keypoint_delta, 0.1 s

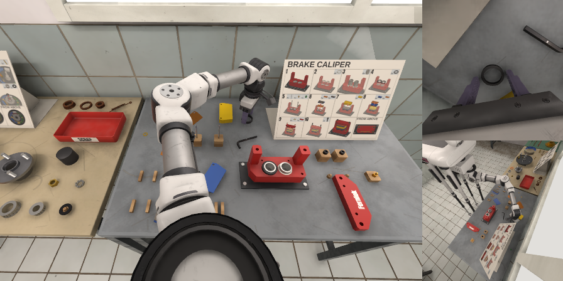R 160 583 593, 0 100 0, -51 0 -86, 60. Base. Head -3 52. Camera 604, 0 79 62, 100 0 0

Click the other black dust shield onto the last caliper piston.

R500507500500500500500501500 B500500500
